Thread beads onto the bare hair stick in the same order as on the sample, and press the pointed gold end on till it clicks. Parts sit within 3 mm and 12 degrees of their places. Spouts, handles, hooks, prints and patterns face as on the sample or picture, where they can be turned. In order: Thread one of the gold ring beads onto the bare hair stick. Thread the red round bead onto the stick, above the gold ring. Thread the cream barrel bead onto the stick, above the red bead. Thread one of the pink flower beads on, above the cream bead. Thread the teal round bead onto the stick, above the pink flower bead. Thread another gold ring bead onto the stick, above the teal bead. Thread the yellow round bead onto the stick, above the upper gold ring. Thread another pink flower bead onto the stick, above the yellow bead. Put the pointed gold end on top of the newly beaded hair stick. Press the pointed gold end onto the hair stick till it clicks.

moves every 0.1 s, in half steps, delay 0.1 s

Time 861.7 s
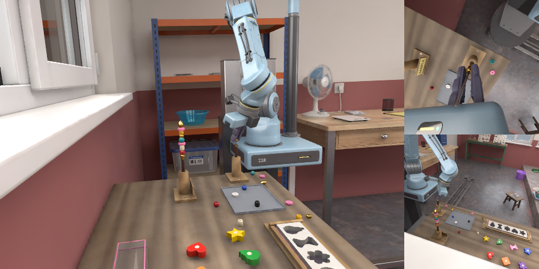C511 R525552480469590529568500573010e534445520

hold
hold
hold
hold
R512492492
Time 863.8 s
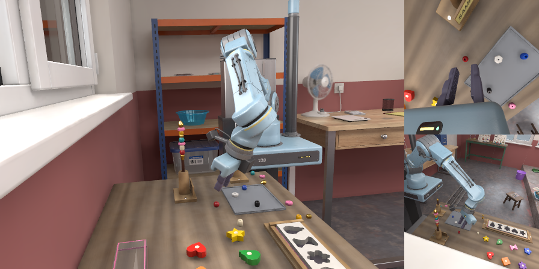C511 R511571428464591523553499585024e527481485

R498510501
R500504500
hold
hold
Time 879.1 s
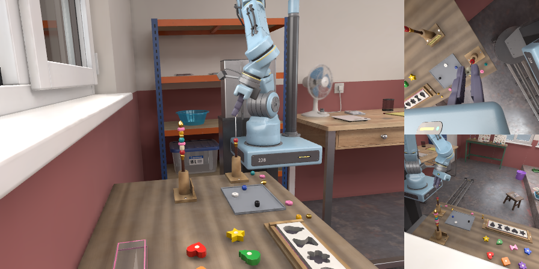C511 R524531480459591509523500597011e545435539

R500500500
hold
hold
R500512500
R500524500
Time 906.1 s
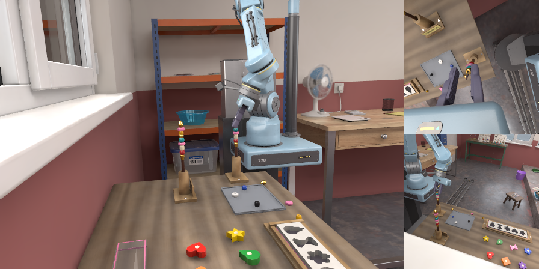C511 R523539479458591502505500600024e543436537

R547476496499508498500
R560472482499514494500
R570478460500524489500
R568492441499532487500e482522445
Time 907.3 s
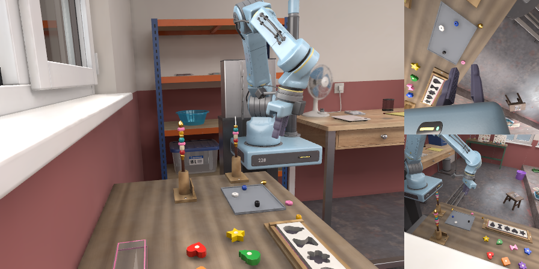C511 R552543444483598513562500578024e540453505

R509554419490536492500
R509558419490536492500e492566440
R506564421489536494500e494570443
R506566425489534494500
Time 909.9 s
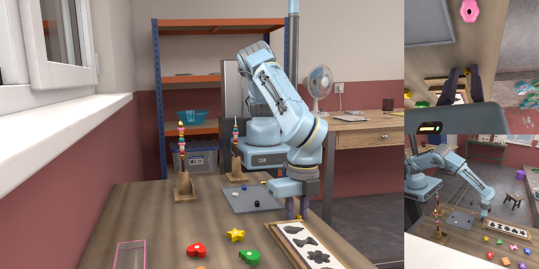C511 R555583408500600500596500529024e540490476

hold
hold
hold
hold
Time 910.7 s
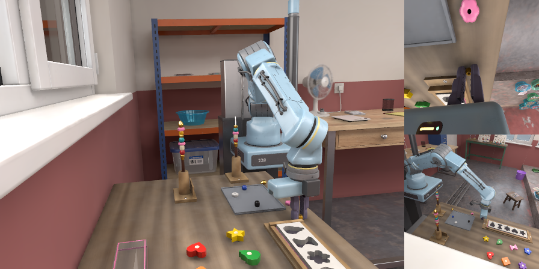C511 R555583408500600500596500529011e540490476

R489442525
R483428541
R476422553e474426554
R473422561e472426559
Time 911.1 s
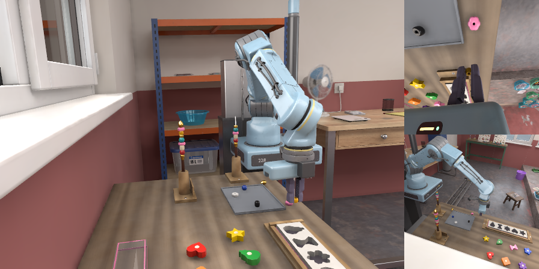C511 R553571413500600500596501529011e538480482

R470426564
R469428567
R469432571
R467436572
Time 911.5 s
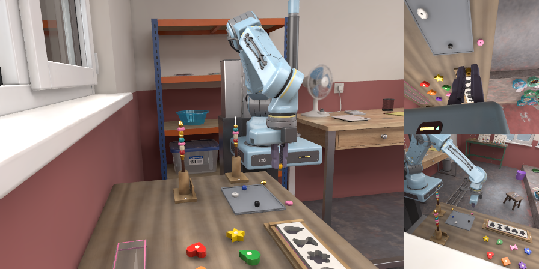C511 R546553428500600499596501529011e532460500

R466438575
R465440577
R466442579
R466446581
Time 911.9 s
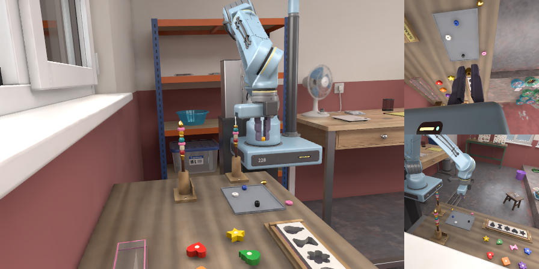C511 R539541443499600499596501529011e532450514

R466452586
R467460587e512460585
R467470587
R468480585
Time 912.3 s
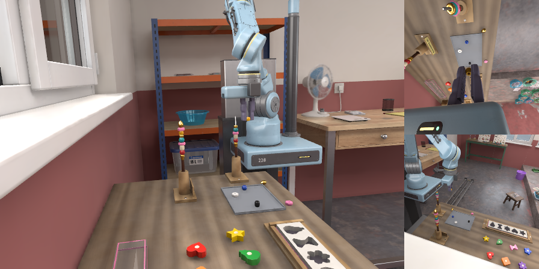C511 R532531461499600500596501529011e534440532

R479490565
R486498542
R491502519
R495500509
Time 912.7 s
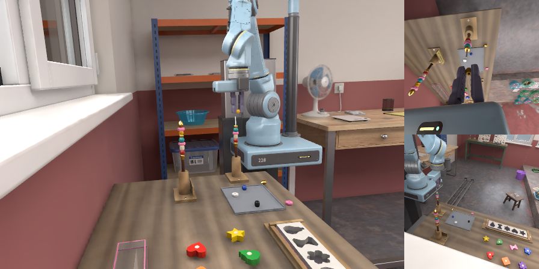C511 R527528476500600500596500529011e539435544

hold
hold
hold
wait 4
R497506508
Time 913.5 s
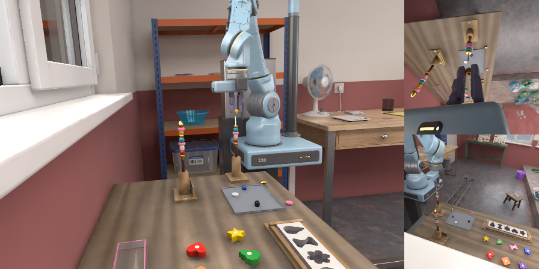C511 R526528477499600500596500529011e540434545

R496510515
R495512513
R499512507
R499512503
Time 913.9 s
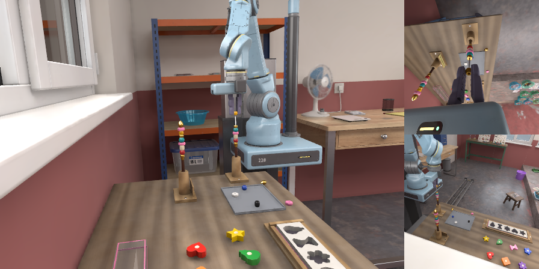C511 R525530479500600500596500529011e540434545

R500510500
hold
hold
hold
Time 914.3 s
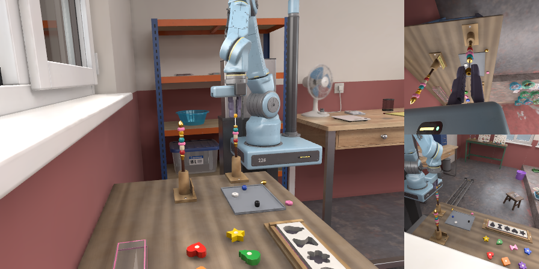C511 R525532479500600500596500529011e539435545

hold
R501512502
R501524502
R500526500
R500524500500500500513
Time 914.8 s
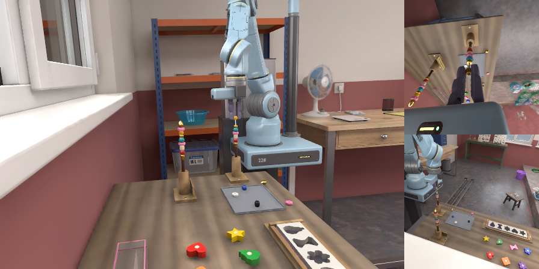C511 R525535479500600500596500529011e538435544

R500514500
hold
R500500500
hold
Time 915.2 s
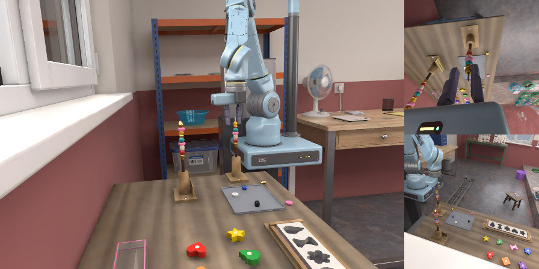C511 R525538479500600500596500529024e536436542

hold
hold
R508490488
R516482473500498500504
R524476452503488501500
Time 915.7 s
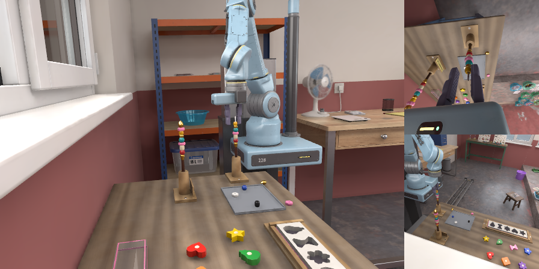C511 R526537478500600500596500529024e537436542

R529474434507476501500
R541484420511462504500
R550498416512452508500
R554514421513446509500
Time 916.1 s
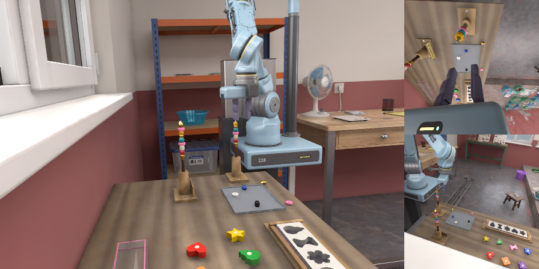C511 R533532465498600505589500545028e535439533

R554528430513446509500e495546412
R550540436511444510500e503548415
R546550442510444513500e514548419
R542560448509444516500
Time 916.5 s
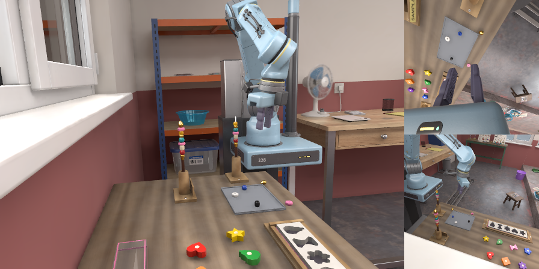C511 R544538449487598511564500577028e534449513

R535570451507444516500
R528582455506444517500
R523588459504446518500
R518594461501448517500
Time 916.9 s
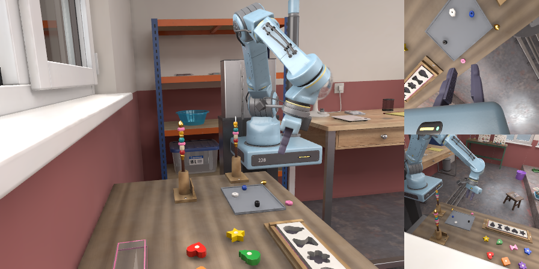C511 R553555437468595507521500598028e542463494

R509588467500454515500e520552452
R502568479499466512500
R498544490498480505500
R497522497499492503500
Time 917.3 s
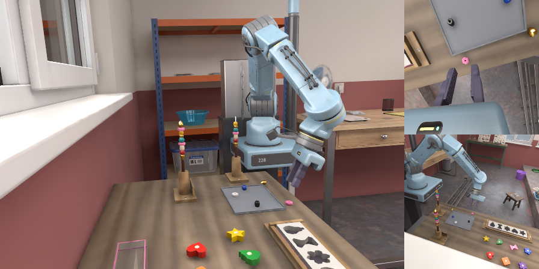C511 R555572431458591497491500600028e545472486

R497510499
R499502498
hold
hold
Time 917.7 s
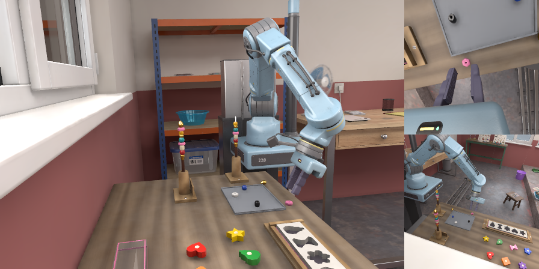C511 R555574431458590495489500599028e546473485

hold
hold
R497510499
R494522496
R491530495
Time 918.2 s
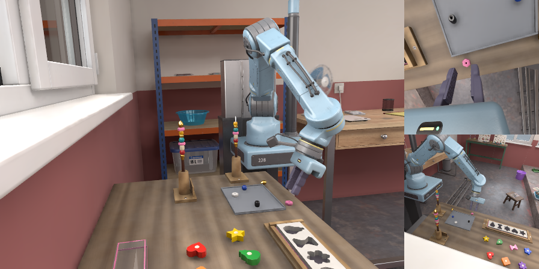C511 R554575430458590495489500599028e545473485

R489532496
R490526498
R495520498
hold
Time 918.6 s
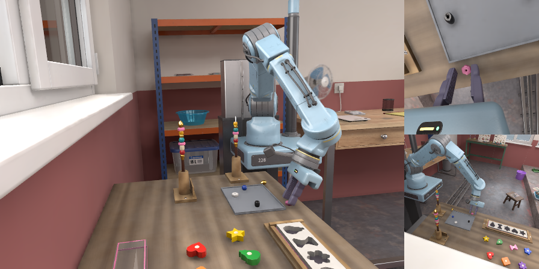C511 R552581429458590496489500599028e545477482

R500504500
R498500501500498500472
hold
R500500500
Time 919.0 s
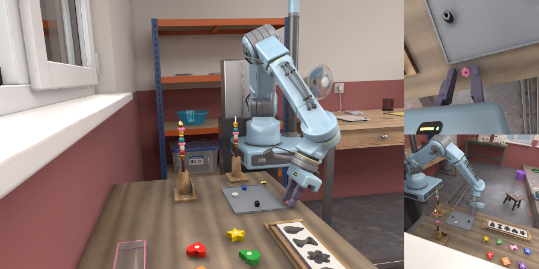C511 R552582429458590495488500599026e545478482

hold
hold
hold
hold
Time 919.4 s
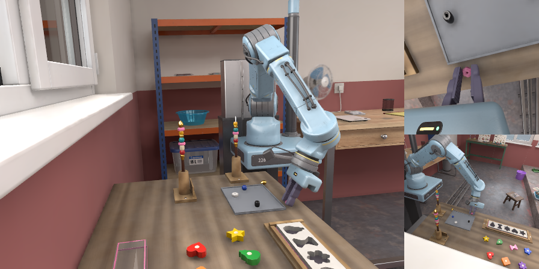C511 R552582429458590495488500599017e545478482

hold
R502486504500502500500
R504466509500504500500
R504442523499506498500
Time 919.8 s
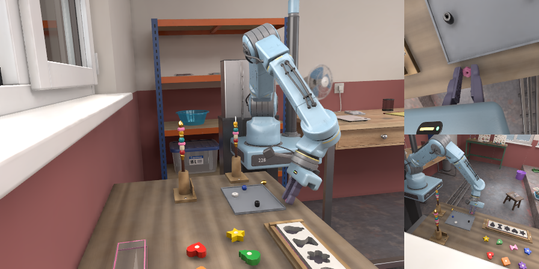C511 R552580430458590496489500599017e545477482

R501426537500510500500e491442544
R496418550500512500500
R490418555500514500500
R486418561502514499500
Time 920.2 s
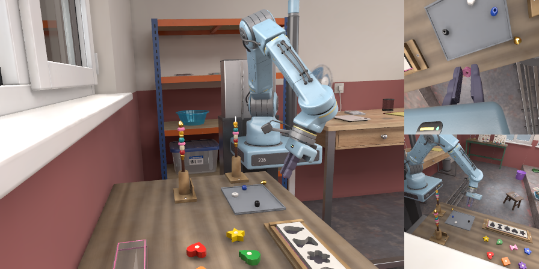C511 R551562440458591498498501600017e544461495

R484420562502514499500
R481424564500516500500
R478426567500518500500
R474430569502516499500
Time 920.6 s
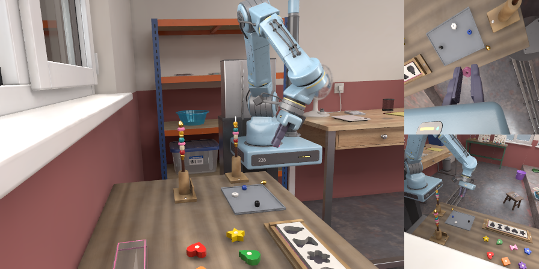C511 R548547453458591503508501600017e543451507

R468432569502518499500
R460436571500518500500e503458584
R453446570501518502500
R440460567503518501500
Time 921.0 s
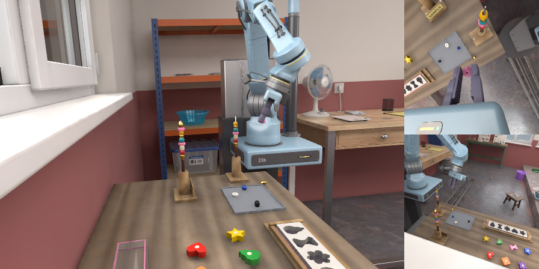C511 R540533468459591508521501598017e544440525

R437472559502518499500
R448486541500514500500
R466498522501510502500
R483502510
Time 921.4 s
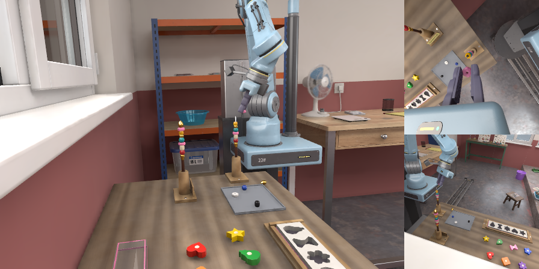C511 R529528479460591513532500595017e546435538

R491500504
R496500502
hold
hold
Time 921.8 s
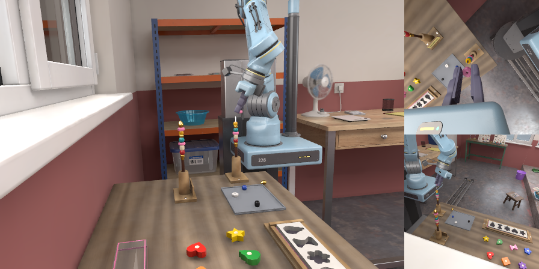C511 R527528480460590514533500594017e546435539

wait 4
R491504504
R481508506
R483510506
R492512501
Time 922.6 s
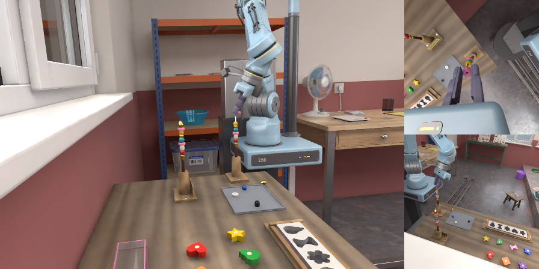C511 R525529480460590514533500594017e545435539

R498512501
R500510500
hold
R500502500
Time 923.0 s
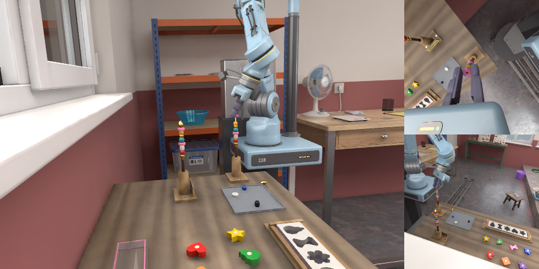C511 R524531481460590514533500594017e544435538

hold
hold
R500506500
R500512500
R500514500
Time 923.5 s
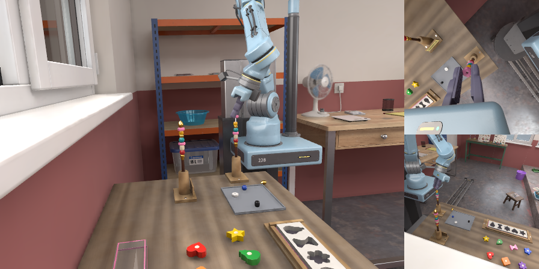C511 R524532481460590514533500594017e544436537

R500512500500500500511
R500508500
hold
hold
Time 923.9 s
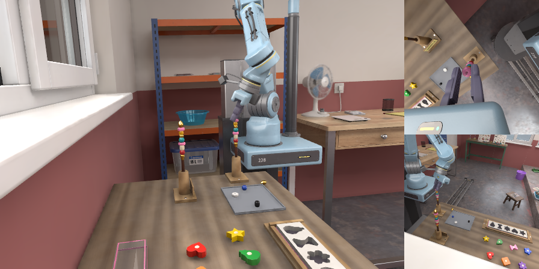C511 R524535481460590514533500594028e543436536

hold
hold
R515492500
R533482496499498498496
R553476482497490493500
